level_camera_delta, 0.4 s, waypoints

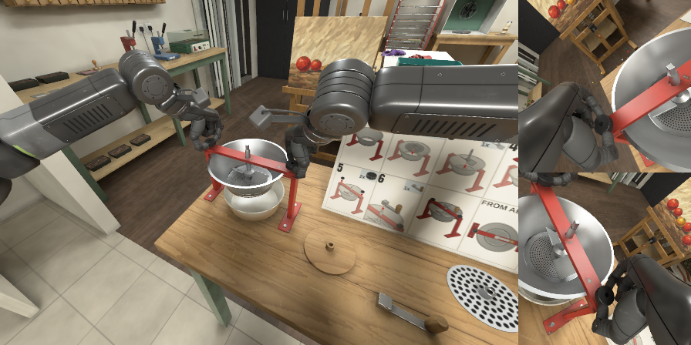R 72 292 353, 0 100 -1, -13 1 99, 11, tips 16 28 106, 18 65 107, 7 43 66, -10 41 58, -21 40 53. L -138 291 457, -1 100 0, -47 -1 -88, 11, tips 18 -28 106, 18 -64 108, 6 -43 68, -10 -40 61, -21 -40 55. Base. Camera 1280, -2 65 76, 100 2 0

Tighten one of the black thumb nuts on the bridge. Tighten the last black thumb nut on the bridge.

R498500499500596499489t502506498i501494498m500501498r500501498l500501499 L501500502500596498489t499494498i501508496m500500495r500499497l500499497 B500500500
